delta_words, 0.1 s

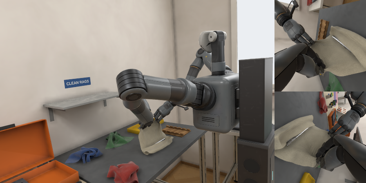R 116 363 1212, -46 74 49, -68 6 -73, 0, tips 18 44 121, 25 58 125, 6 55 124, -13 51 121. L 4 363 1098, -46 74 48, -73 -1 -68, 0, tips 13 -41 124, 24 -49 124, 6 -52 125, -13 -48 121. Base. Camera 502, -1 13 99, 100 8 0

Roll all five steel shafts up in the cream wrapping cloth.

R right 0t503521489i498481492m500492496r500501500 L right 0t508468483i498518491m500511495r500500500 B500500500
